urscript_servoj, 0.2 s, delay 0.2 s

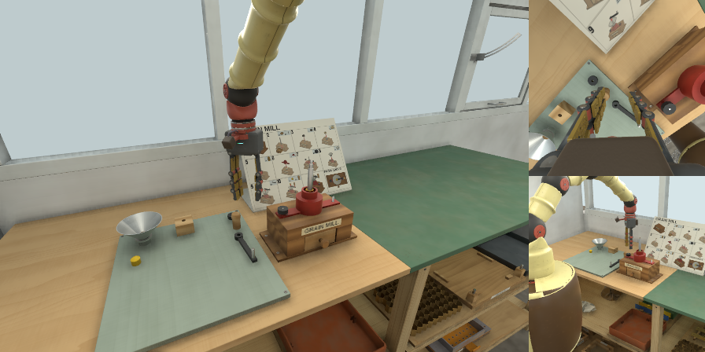R joints 18 46 22 59 0 54 45, 732 -234 114, -2 0 -100, -89 -45 2, 48. Torso joints 342. Base. Camera 231 163 428, 68 -63 -38, -69 -73 -2
servoj([0.3215, 0.8013, 0.3843, 1.0324, -0.0067, 0.9382, 0.7842])
rq_move(162)
set_torso([0.342])
set_base([0.000, 0.000, 0.0000])

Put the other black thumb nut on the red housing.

servoj([0.2964, 0.9316, 0.3307, 0.9049, -0.0045, 0.9799, 0.2522])
set_base([0.000, 0.000, -0.0001])
